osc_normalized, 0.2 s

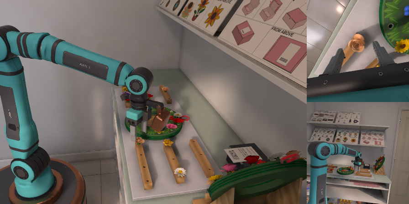R 595 -133 931, 0 0 -100, 48 88 0, 66. Base. Camera 629 -953 1499, 2 89 -46, 100 0 4

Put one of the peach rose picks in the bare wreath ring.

[-0.001, -0.004, -0.004, 0.000, 0.000, 0.000, -0.20, 0.000, 0.000, 0.000]
